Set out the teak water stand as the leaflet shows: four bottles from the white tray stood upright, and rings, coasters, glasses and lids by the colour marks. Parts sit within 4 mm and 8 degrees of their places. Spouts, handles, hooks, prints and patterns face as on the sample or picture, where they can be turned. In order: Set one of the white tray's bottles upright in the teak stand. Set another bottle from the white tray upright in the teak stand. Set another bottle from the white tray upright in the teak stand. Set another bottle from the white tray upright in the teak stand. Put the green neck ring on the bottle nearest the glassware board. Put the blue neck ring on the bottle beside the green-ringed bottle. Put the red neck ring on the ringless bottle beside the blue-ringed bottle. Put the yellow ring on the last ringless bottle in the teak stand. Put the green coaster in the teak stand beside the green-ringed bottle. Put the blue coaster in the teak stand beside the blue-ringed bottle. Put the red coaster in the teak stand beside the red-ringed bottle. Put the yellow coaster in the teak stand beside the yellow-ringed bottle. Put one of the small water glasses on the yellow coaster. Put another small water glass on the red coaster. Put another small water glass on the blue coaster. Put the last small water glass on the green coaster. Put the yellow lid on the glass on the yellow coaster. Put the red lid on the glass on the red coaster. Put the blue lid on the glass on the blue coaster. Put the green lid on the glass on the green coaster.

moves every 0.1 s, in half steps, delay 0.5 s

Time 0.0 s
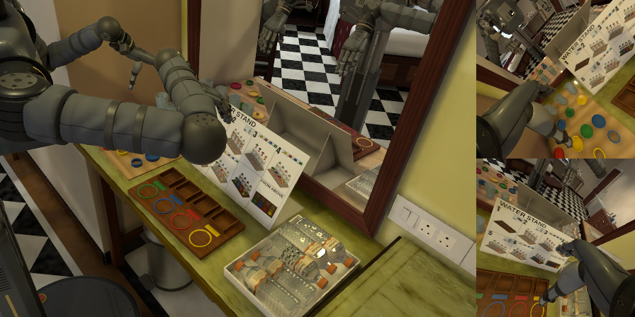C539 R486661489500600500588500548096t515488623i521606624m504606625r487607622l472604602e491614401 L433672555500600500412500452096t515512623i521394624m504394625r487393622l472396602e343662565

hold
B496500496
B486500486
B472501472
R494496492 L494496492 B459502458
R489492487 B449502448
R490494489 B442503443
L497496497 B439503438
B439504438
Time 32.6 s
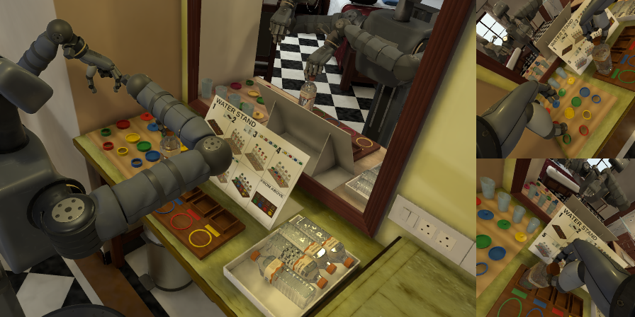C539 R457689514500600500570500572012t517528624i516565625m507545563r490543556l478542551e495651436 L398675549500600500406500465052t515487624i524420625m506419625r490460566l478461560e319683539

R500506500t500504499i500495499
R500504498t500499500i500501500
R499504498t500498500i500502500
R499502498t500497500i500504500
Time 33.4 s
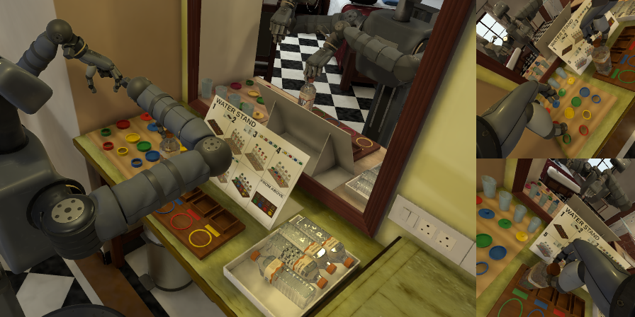C539 R457691514500600500569500572015t516526624i515566625m507545563r490543556l478542551e495651436 L398675549500600500406500465052t515487624i524420625m506419625r490460566l478461560e319683539

Rm500500506r500499503l500499505
Rr500500502
Rm500499504r500500502l500500502
Rl501500502
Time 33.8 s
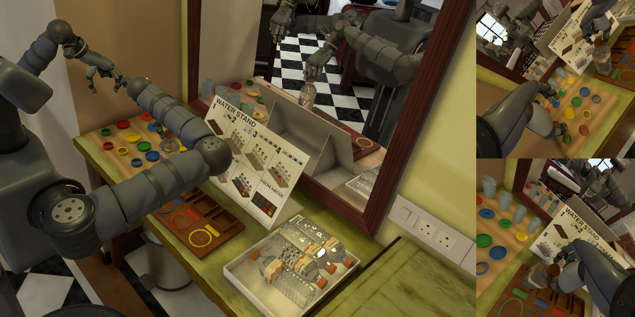C539 R457690514500600500569500572022t516521624i515572625m507544565r490542558l479541552e495651436 L398675549500600500406500465052t515487624i524420625m506419625r490460566l478461560e319684539

R500490498r500500502
R501476496r500500502
R517478481
R542502453
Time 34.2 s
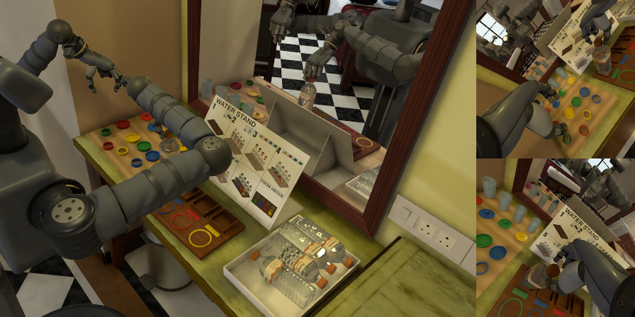C539 R457690514500600500569500572024t516520624i515574625m507544572r490541562l478539558e495651436 L398675549500600500406500465052t515487624i524420625m506419625r490460566l478461560e319684539

R560524430r500499501
R569534422e550522413
R569536422e546518404
R567536422
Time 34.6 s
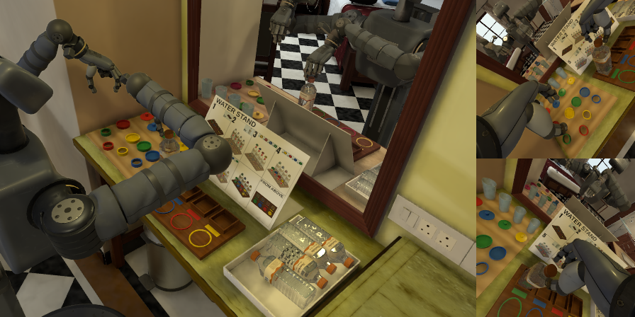C539 R457687513500600500569500572024t516520624i515574625m507544574r490541565l479539559e495650436 L398675549500600500406500465052t515487624i524420625m506419625r490460566l478461560e319684539

R566536424
R568536424
R571536423
R569536422
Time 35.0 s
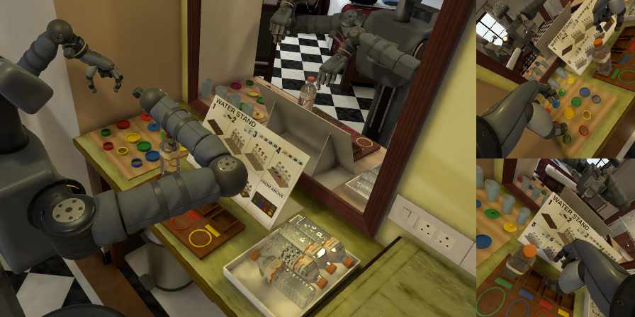C539 R470692499500600501569500572024t516520624i515574625m507544574r490540566l479539559e504653422 L398675549500600500406500465052t515487624i524420625m506419625r490460566l478461560e319684539

R566536424e499516388
R568534424e490510390
R568534424
R568536424
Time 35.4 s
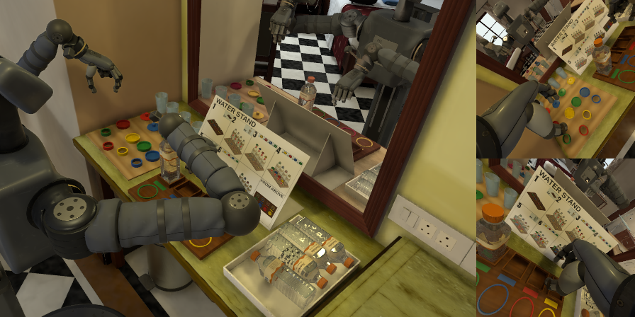C539 R484700482499600500569500572024t516520624i515574625m507544574r490540566l479539559e511659399 L398675549500600500406500465052t515487624i524420625m506419625r490460566l478461560e319683539

R568536424
R568536424500502500500
R566534424
R567534422
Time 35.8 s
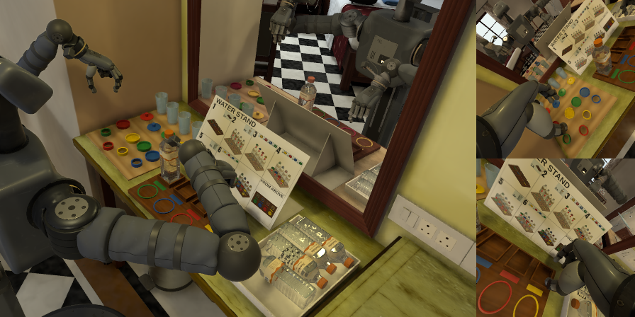C539 R499708466499600500569500572024t515520624i515574625m507544574r490540566l479539559e511663374 L398675549500600500406500465052t515487624i524420625m506419625r490460566l478461560e319683539

R563532429
R553528443
R537520460
R520510476
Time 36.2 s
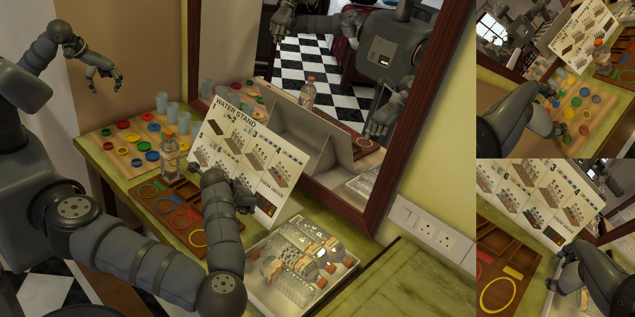C539 R514716449499600500569500572024t515520624i515574625m507544574r490540566l479539559e505666353 L398675549500600500406500465052t515487624i524420625m506419625r490460566l478461560e319684539

R509504490
hold
R500500500
R500500500
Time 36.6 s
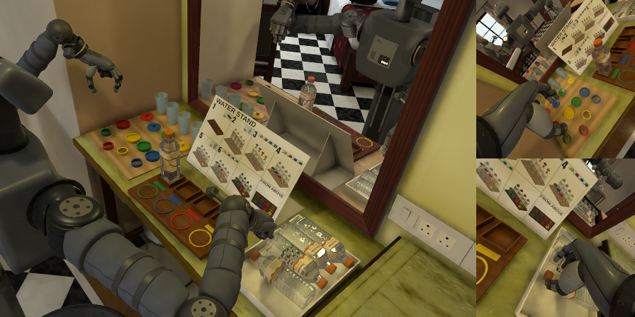C539 R526722435499600500569500572024t515520624i515574625m507544574r490540566l479539559e497665339 L398675549500600500406500465052t515487624i524420625m506419625r490460566l478461560e319684539

hold
hold
hold
R500500502
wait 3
R502514500
R504528499
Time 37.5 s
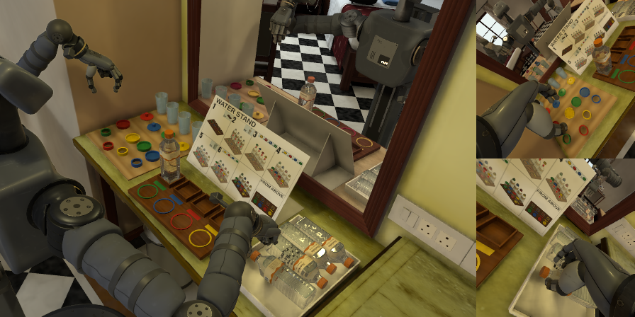C539 R528723433499600500569500572024t515520624i515574625m507544574r490540566l479539559e495665336 L398675549500600500406500465052t515487624i524420625m506419625r490460566l478461560e319683539

R504540499
R502546499
R502540499
R500530500t500504500i500496500
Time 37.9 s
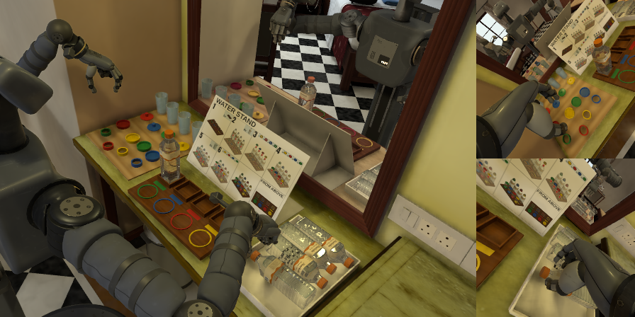C539 R528723433499600500569500572024t515520624i515574625m507544574r490540566l479539559e496665337 L398675549500600500406500465052t515487624i524420625m506419625r490460566l478461560e319683539

R500516500t500507500i500492500
R500508500t500506499i500495499
Rt500502500i500498500
Rt500503500
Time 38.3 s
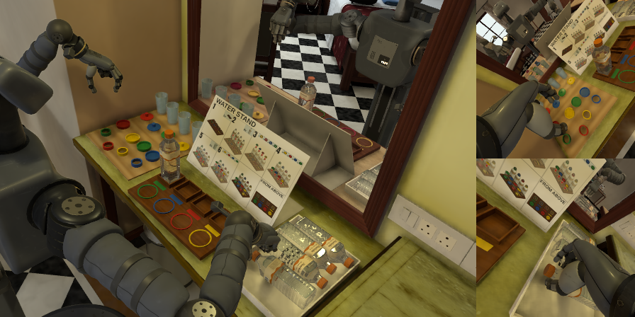C539 R529732433499600500569501572024t515520624i515574625m507544574r490540566l479539559e496666338 L398675549500600500406500465052t515487624i524420625m506419625r490460566l478461560e319683539

Ri499502500
Rt499504500
Ri500495499
R500498500t501510497i502488497m500500497r500500498l500500498
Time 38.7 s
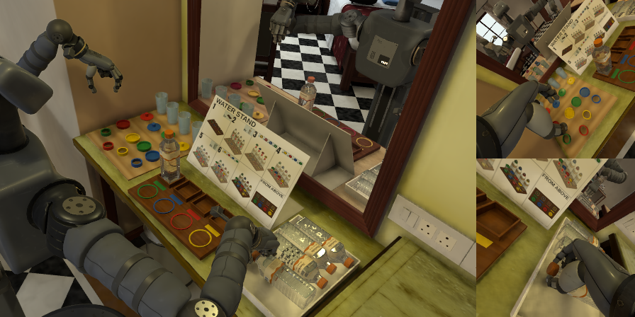C539 R529735433499600500569500572015t516526624i515568625m507544574r490540566l479539559e497667338 L398675549500600500406500465052t515487624i524420625m506419625r490460566l478461560e319683539

R500490500t502516495i503481495r500500497
R500478500t502517494m500500497l501500497
R500454500m500500497r500500497
R500434500m500500497r500500497l501501497
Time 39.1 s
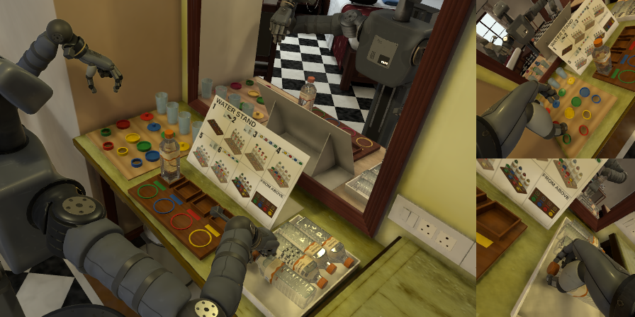C539 R529735433499600500569500572014t515528624i515570625m507544574r490540566l479539559e497667339 L398675549500600500406500465052t515487624i524420625m506419625r490460566l478461560e319684539

R498418500t501516495m500500497
R500410500m500500497r500500497l500500498
R503406497m500500497l500500498
R511410490m500500497r500501497l500500498
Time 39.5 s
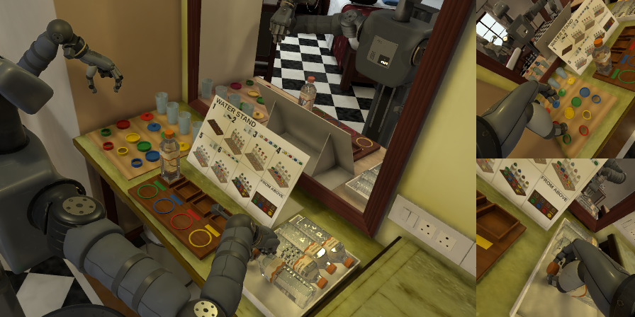C539 R529732433499600500570501572011t515529624i516567625m507544571r490540563l479539557e497667338 L398675549500600500406500465052t515487624i524420625m506419625r490460566l478461560e319684539

R529424472
R546440456t502516495m500501498r500501498l500501498
R557454444
R562464439
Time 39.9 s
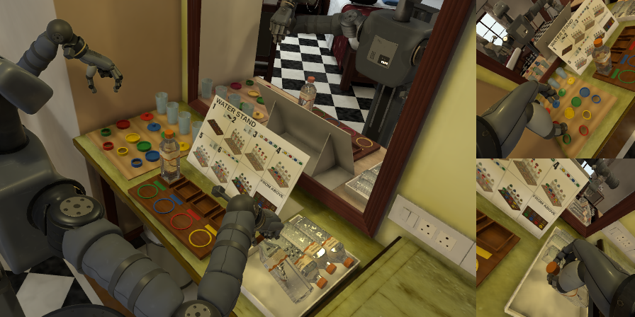C539 R529715433499600500569500572011t515529624i516567625m507544567r490540560l479539554e495665336 L398675549500600500406500465052t515487624i524420625m506419625r490460566l478461560e319683539

R565476436m500501499r500501499l500501499
R565486438
R559496443
R552504449r499502500
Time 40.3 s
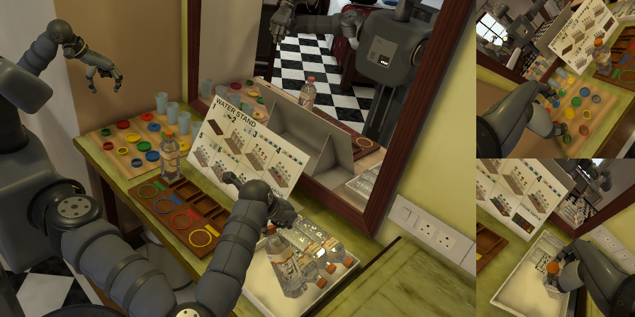C539 R536700426499600500569501572011t515529624i516567625m507544564r490541557l479540552e493663334 L398675549500600500406500465052t515487624i524420625m506419625r490460566l478461560e319684539

R538506464
R524506479
R511506490499500498500
hold
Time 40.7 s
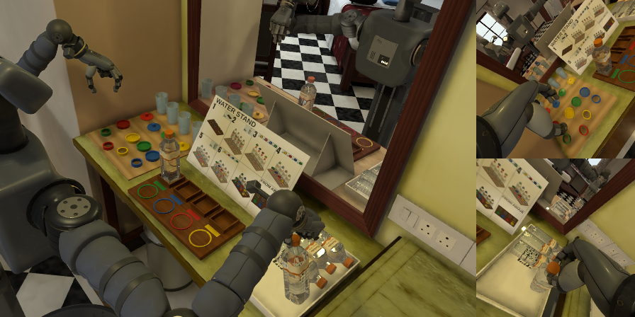C539 R550695413499600501569500572012t516529624i516567625m507546563r490542556l478541551e490662330 L398675549500600500406500465052t515487624i524420625m506419625r490460566l478461560e319683539

hold
hold
R501506502t501513496i501486496
R504508501t501509498i501490498r500500499
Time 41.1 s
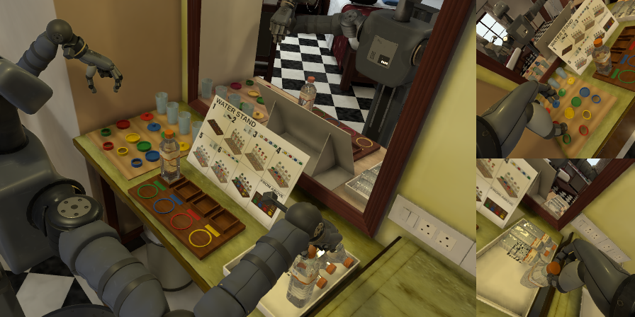C539 R557695406499600501569500572012t516529624i516567625m507546563r490543556l478541551e490662330 L398675549500600500406500465052t515487624i524420625m506419625r490460566l478461560e319684539

Rt501506499i501492499
Rt501504499i501495499
Rt500503499i500496499m500499501r500499501l501500501
Rt500502500i500497500m500499503r500499502l501500502
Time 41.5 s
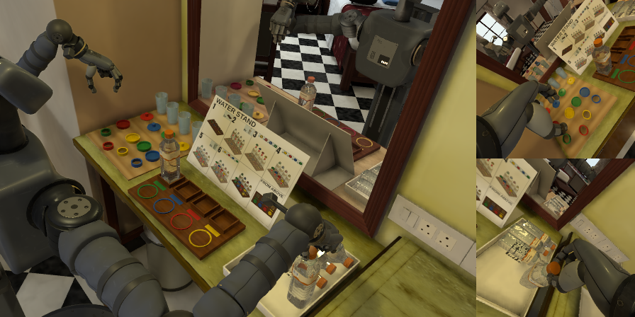C539 R558695406500600500569500572012t516529624i516567625m507546563r490543556l478541551e489662329 L398675549500600500406500465052t515487624i524420625m506419625r490460566l478461560e319683539

Ri500499500m500499505r500498504l501499504
Rt500508499i501493499m500499504r500499504
Rt501515496i502486496m500500501r500500501
Rt502518495i503483495m500500498r500501498l500501499
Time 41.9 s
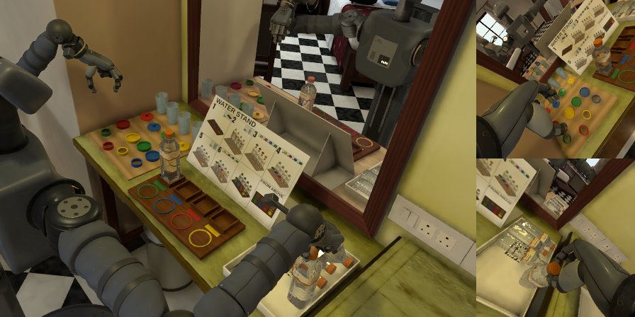C539 R558695405500600500569500572013t516528624i515567625m507546563r490543556l478541550e489662330 L398675549500600500406500465052t515487624i524420625m506419625r490460566l478461560e319683539

R498502501m500500497l500501498
R500494502t502518495i503482495m500500497r500501497
R500486502m500501498l500500498
R500468502
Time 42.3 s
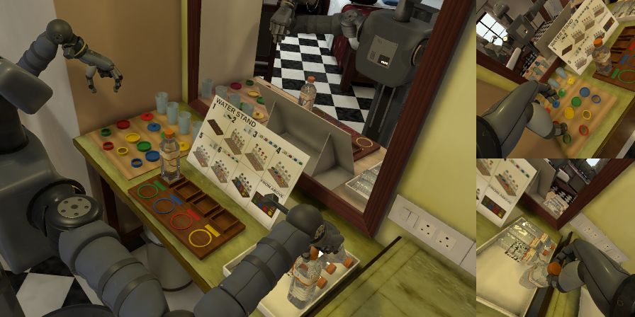C539 R558695405500600500569500572012t515528624i515567625m507544567r490541560l479540554e489662330 L398675549500600500406500465052t515487624i524420625m506419625r490460566l478461560e319684539

R498448501
R498430501
R498420501
R497436503
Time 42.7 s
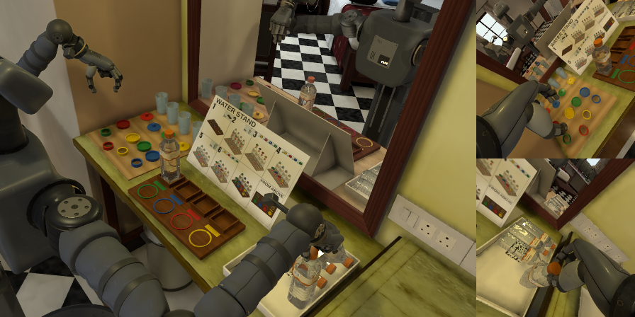C539 R558695406500600500569500572011t515529624i515566625m507544564r490543557l478541552e490662330 L398675549500600500406500465052t515487624i524420625m506419625r490460566l478461560e319684539

R495460505
R489480510
R482492514
R471498526
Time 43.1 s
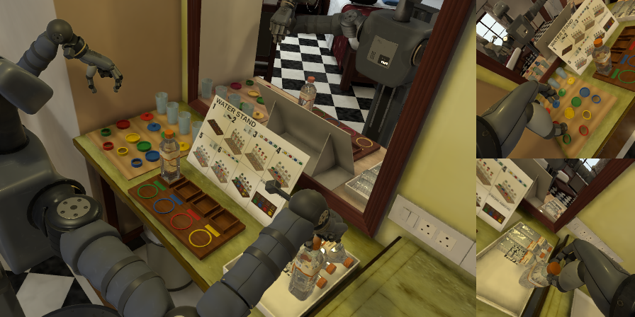C539 R558684406500600500569500572011t515529624i515566625m507545563r490543556l478541551e491662331 L398675549500600500406500465052t515487624i524420625m506419625r490460566l478461560e319683539

R462498536
R452496546
R443496554
R435496564
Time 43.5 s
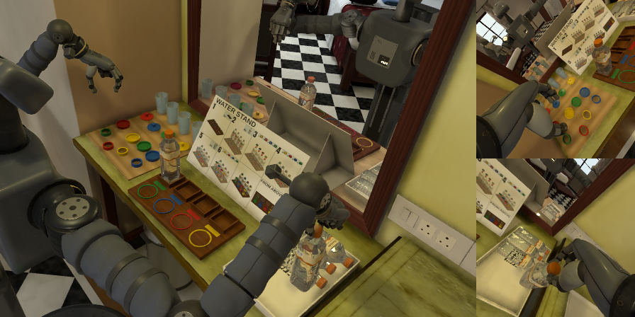C539 R557677407500600500569500572011t515529624i515566625m507545563r490543556l478541551e494661334 L398675549500600500406500465052t515487624i524420625m506419625r490460566l478461560e319683539

R429496569
R426496575500500502500
R426496576
R425496578e530492553
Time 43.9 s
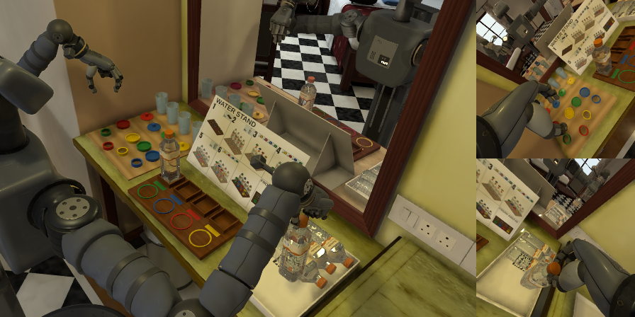C539 R548677415500600500569500572011t515529624i515566625m507545563r490543556l478541551e494661335 L398675549500600500406500465052t515487624i524420625m506419625r490460566l478461560e319683539

R425496578
R425496578
R427498579
R429498581
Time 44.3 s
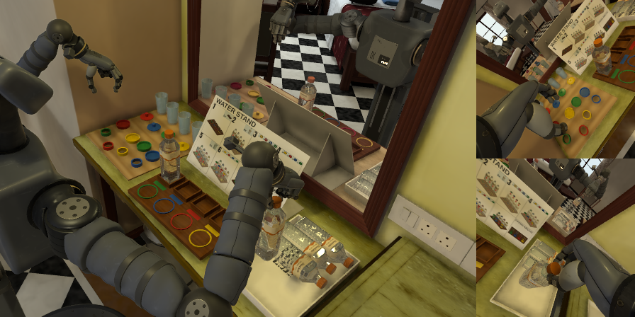C539 R533677431500600500570501572011t515529624i515566625m507545563r490543556l478541551e498662341 L398675549500600500406500465052t515487624i524420625m506419625r490460566l478461560e319683539

R427498581e525482591
R427496581e520480595
R427494581
R429496581
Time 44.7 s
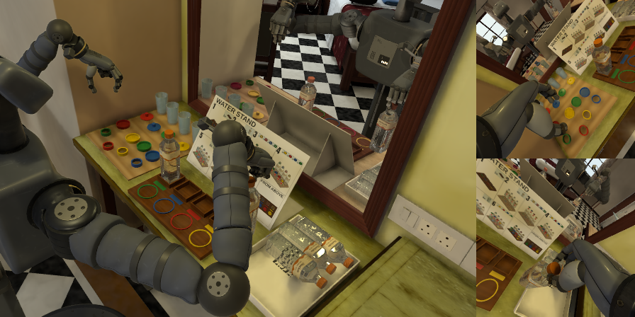C539 R517677448500600500570500572011t515529624i515566625m507545563r490543556l478541551e506660354 L398675549500600500406500465052t515487624i524420625m506419625r490460566l478461560e319683539

R431498580
R432500576
R435502573
R441508566e484490583
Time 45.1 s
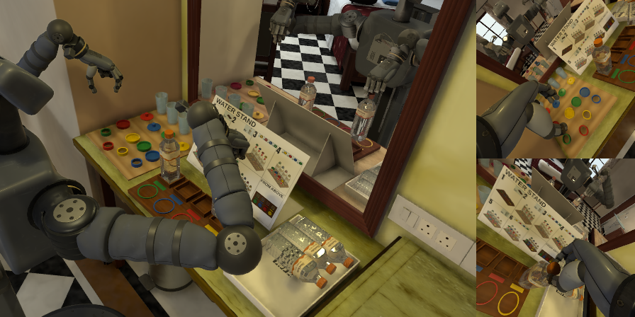C539 R502676465500600500570500572011t515529624i515566625m507545563r490543556l478541551e511657374 L398675549500600500406500465052t515487624i524420625m506419625r490460566l478461560e319684539

R446512559e483492570
R456516547e481498561
R466516537e485502546
R477514525
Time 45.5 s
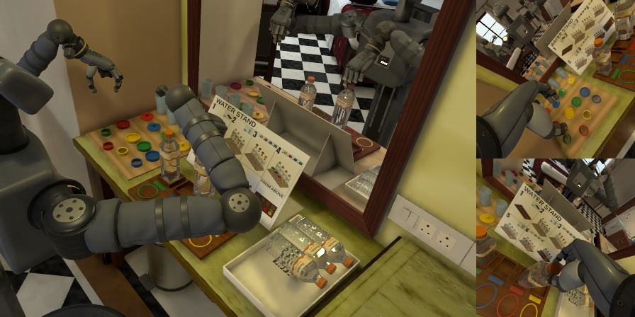C539 R487677482500600499570501572011t515529624i515566625m507545563r490543556l478541551e511655397 L398675549500600500406500465052t515487624i524420625m506419625r490460566l478461560e319684539

R484510517
R489506510
hold
R498498500
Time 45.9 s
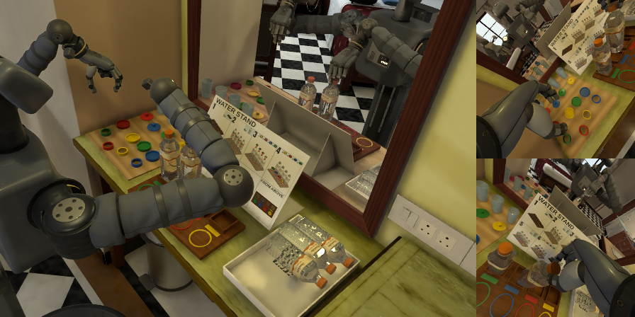C539 R476680494500600499570501572011t515529624i515566625m507545563r490543556l478541551e507653413 L398675549500600500406500465052t515487624i524420625m506419625r490460566l478461560e319683539

Rt503517495i502482494m500500499r500500499l500501500
hold
R500496500
hold
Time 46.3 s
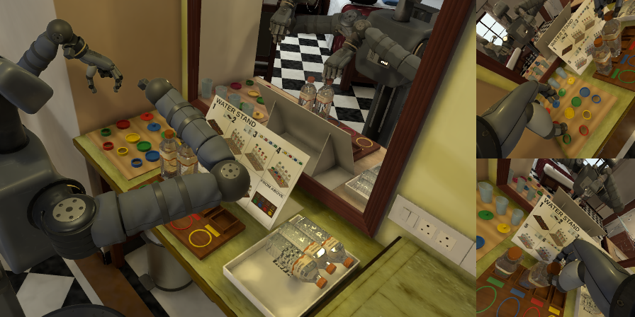C539 R473683498500600500570500572011t515529624i515566625m507545563r490543556l478541551e505654419 L398675549500600500406500465052t515487624i524420625m506419625r490460566l478461560e319683539

R500500500
R498506500500498500500
R498512500
R500516500500498500500t500518494i503482494
